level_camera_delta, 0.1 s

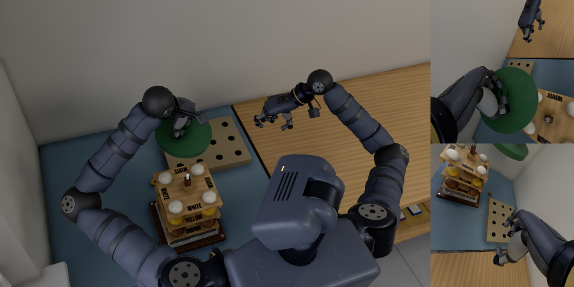R 246 964 880, 0 100 -1, -100 0 7, 36, tips 15 12 111, 15 82 112, 6 44 74, -10 40 66, -21 39 59. L -29 856 760, 0 100 0, -39 0 -92, 12, tips 17 -28 107, 18 -64 108, 6 -45 63, -10 -43 56, -22 -42 50. Base. Camera 1199, 5 77 64, 100 -7 0

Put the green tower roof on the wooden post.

R499500500500500500499t500500499m500500500r500500500l500500500 L498500499500500500488t499493496i502511495m500500500r500501500l501500500 B494500559
